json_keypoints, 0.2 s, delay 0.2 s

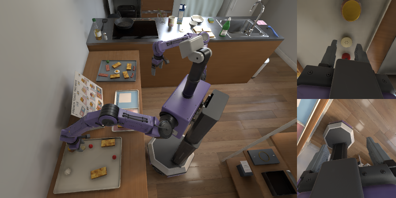R 379 -191 278, 0 0 -100, 0 -100 0, 94. L 506 561 46, 0 -1 -100, 64 -77 0, 45. Base. Camera -46 565 1044, 33 -50 -80, -82 -57 2
{"right": {"points": [378.8, -190.6, 398.2, 378.8, -133.6, 278.2, 379.0, -247.6, 278.2]}, "left": {"points": [506.8, 562.1, 166.1, 527.1, 536.3, 46.2, 485.5, 586.5, 46.1]}, "base": [0.0, 0.0, 0.000]}

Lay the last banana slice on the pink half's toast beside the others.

{"right": {"points": [378.7, -190.6, 398.2, 378.7, -133.6, 278.2, 378.9, -247.6, 278.2]}, "left": {"points": [507.3, 560.9, 153.2, 526.6, 537.4, 33.1, 486.9, 585.3, 33.4]}}
